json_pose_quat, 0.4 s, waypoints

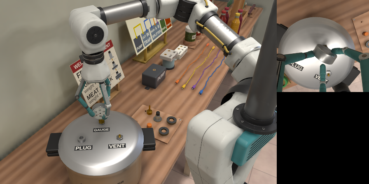R 411 125 265, -1 0 -100, -55 -84 0, 40, tips 0 -26 200, 30 13 200, -18 10 198. Camera -148 408 822, 62 -49 -61, -62 -78 0
{"arm": {"position": [0.411, 0.125, 0.265], "rotation": [0.001, -0.958, 0.286, 0.004], "gripper": 0.040, "thumb": [0.000, -0.026, 0.200], "index": [0.030, 0.013, 0.200], "middle": [-0.018, 0.010, 0.198]}}

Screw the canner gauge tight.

{"arm": {"position": [0.413, 0.124, 0.265], "rotation": [0.000, -0.950, 0.312, 0.002], "gripper": 0.022, "thumb": [0.000, -0.017, 0.197], "index": [0.012, 0.007, 0.196], "middle": [-0.012, 0.008, 0.196]}}
